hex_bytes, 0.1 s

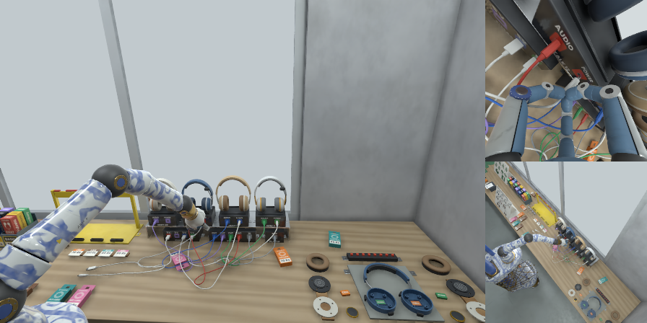R -221 676 1034, 13 79 61, 92 -32 22, 2, tips 0 -10 133, 7 3 131, -6 5 135. Base. Camera 784, -1 33 94, 100 4 0

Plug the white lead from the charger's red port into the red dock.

800800800800800800FFF800800800800800800800800800800800800
